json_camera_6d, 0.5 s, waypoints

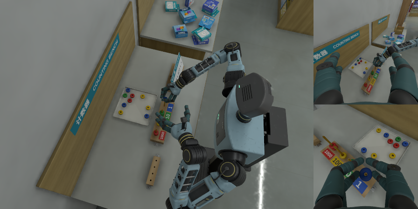R 46 -39 1429, -65 59 49, -42 -81 41, 3, tips 19 -11 128, 19 8 127, -19 21 131, -19 -22 131. L 68 42 962, -31 -64 70, 95 -22 22, 112, tips 19 66 131, 19 -66 131, -19 -66 131, -19 66 131. Base. Camera 1399, 3 -46 -89
{"right": {"position": [0.046, -0.039, 1.429], "rotation": [-0.632, -0.060, -0.773, -0.423, -0.809, 0.409], "gripper": 0.003, "thumb": [0.019, -0.011, 0.128], "index": [0.019, 0.008, 0.127], "middle": [-0.019, 0.021, 0.131], "ring": [-0.019, -0.022, 0.131]}, "left": {"position": [0.068, 0.042, 0.962], "rotation": [-0.014, -0.734, -0.679, 0.949, -0.223, 0.222], "gripper": 0.112, "thumb": [0.019, 0.066, 0.131], "index": [0.019, -0.066, 0.131], "middle": [-0.019, -0.066, 0.131], "ring": [-0.019, 0.066, 0.131]}, "base": [0.000, 0.000, 0.000]}

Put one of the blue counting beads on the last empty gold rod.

{"right": {"position": [0.045, -0.021, 1.463], "rotation": [-0.632, -0.060, -0.772, -0.423, -0.809, 0.409], "gripper": 0.002, "thumb": [0.019, -0.012, 0.128], "index": [0.019, 0.007, 0.127], "middle": [-0.019, 0.010, 0.127], "ring": [-0.019, -0.010, 0.127]}, "left": {"position": [0.068, 0.042, 0.962], "rotation": [-0.013, -0.734, -0.679, 0.949, -0.223, 0.223], "gripper": 0.112, "thumb": [0.019, 0.066, 0.131], "index": [0.019, -0.066, 0.131], "middle": [-0.019, -0.066, 0.131], "ring": [-0.019, 0.066, 0.131]}, "base": [0.000, 0.000, 0.000]}
